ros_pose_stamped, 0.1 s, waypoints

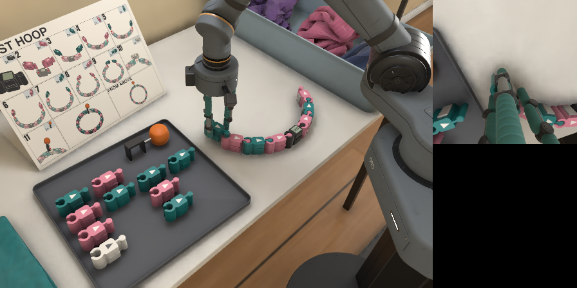R 451 -278 45, -1 0 -100, -47 -88 1, 42. Base. Camera 493 463 766, -4 -68 -73, -100 3 3
pose: {position: {x: 0.4509, y: -0.2777, z: 0.0454}, orientation: {x: 0.970, y: -0.244, z: -0.005, w: 0.003}}
gripper: {position: 0.0424}
base: {forward: 0.0000, left: 0.0000, turn_left: 0.000}

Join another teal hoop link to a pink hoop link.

pose: {position: {x: 0.4499, y: -0.2783, z: 0.0292}, orientation: {x: 0.969, y: -0.248, z: 0.000, w: 0.002}}
gripper: {position: 0.0305}
base: {forward: -0.0001, left: -0.0002, turn_left: 0.000}
